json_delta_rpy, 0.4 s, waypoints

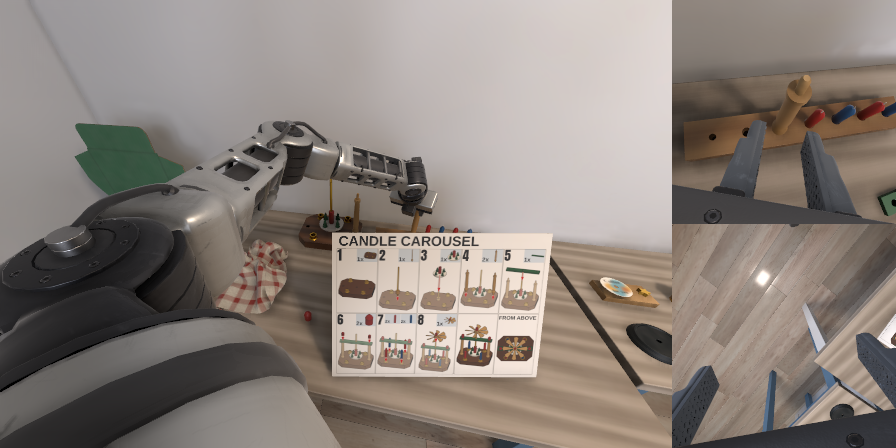R 300 -300 487, 0 0 -100, 0 100 0, 110. L 658 378 155, 60 21 -77, 33 -94 0, 30. Base. Head 50 37. Camera 96 67 558, 51 61 -60, 77 -64 0

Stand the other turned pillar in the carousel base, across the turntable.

{"right": {"position": {"x": -0.4, "y": -0.1, "z": 0.1}}, "left": {"position": {"x": 4.6, "y": -3.8, "z": 0.0}, "rotation": {"roll": 0.0, "pitch": -0.1, "yaw": 0.0}}, "base": {"forward": -0.5, "left": -0.1, "turn_left": 0.0}}
